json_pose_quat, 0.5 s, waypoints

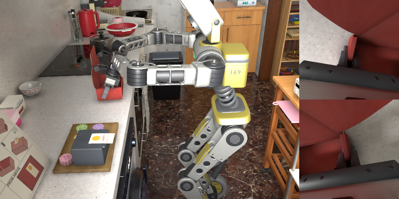R 580 -137 24, 38 6 -92, 15 -99 0, 9. L 556 52 31, 41 7 -91, 15 -99 -1, 9. Base. Camera 174 1309 684, 11 -88 -47, -99 -10 -5
{"right": {"position": [0.580, -0.137, 0.024], "rotation": [0.016, -0.978, -0.075, -0.195], "gripper": 0.009}, "left": {"position": [0.556, 0.052, 0.031], "rotation": [0.021, -0.974, -0.074, -0.215], "gripper": 0.009}, "base": [0.000, 0.000, 0.000]}

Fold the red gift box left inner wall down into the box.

{"right": {"position": [0.579, -0.137, 0.023], "rotation": [0.015, -0.979, -0.078, -0.190], "gripper": 0.000}, "left": {"position": [0.559, 0.053, 0.010], "rotation": [0.028, -0.929, -0.069, -0.363], "gripper": 0.007}}
